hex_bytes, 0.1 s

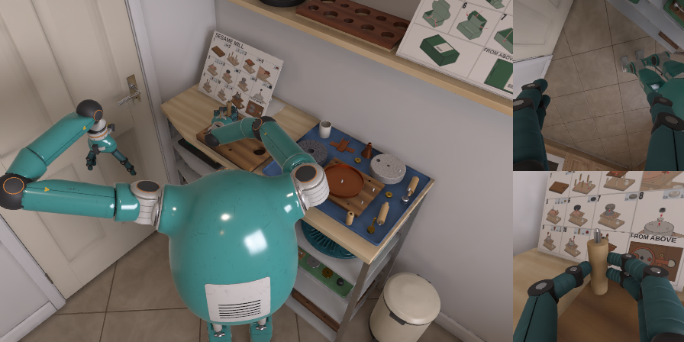R -126 1121 1441, 22 13 97, 98 -1 -22, 17, tips 0 -17 144, 12 18 146, -12 16 146. L -482 960 923, 1 100 0, 97 -1 -23, 126, tips 0 75 145, 12 -74 147, -12 -74 147. Base. Camera 1198, 0 73 69, 100 0 0

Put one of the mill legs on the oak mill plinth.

80D8007FF800800800FA980074D84D80088083380088D833800800800800800800000800800800800800800800800800800800800
